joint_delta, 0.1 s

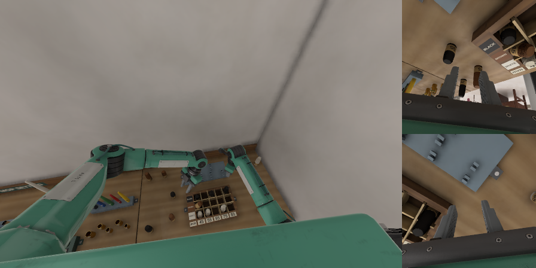R joints 10 11 -14 92 14 -99 -36, 518 -233 93, 0 1 -100, 77 -64 -1, 42. L joints 63 8 -108 79 78 -93 26, 439 44 124, -29 40 -87, -79 -61 -2, 35. Torso joints 890. Base. Head -6 47. Camera 135 -9 881, 68 -8 -73, -11 -99 0

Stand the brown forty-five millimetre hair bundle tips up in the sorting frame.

R546532525429533525455500 L478400473432506438458500 B500500500
